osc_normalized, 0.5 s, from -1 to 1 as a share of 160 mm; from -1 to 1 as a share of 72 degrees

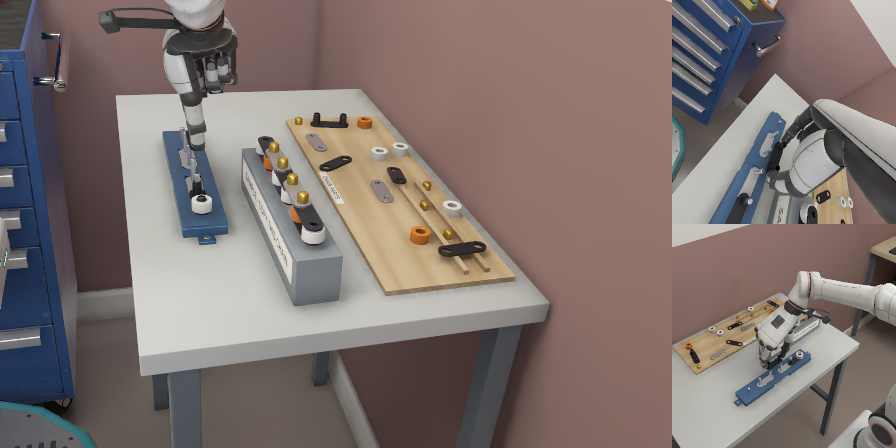R 487 101 950, 11 1 -99, 2 100 1, 38, tips 22 26 177, 22 107 178, 9 64 89, -15 61 79, -31 59 72. Base. Camera 373 -928 1392, 28 81 -51, 96 -28 8

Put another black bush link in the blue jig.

[-0.032, -0.011, -0.029, 0.000, 0.003, 0.011, 0.66, 0.000, 0.000, 0.000, 0.000, 0.000, 0.000, 0.000, 0.000, 0.000, 0.000, 0.000, 0.000, 0.000, 0.000, 0.000, 0.000, 0.000, 0.000]
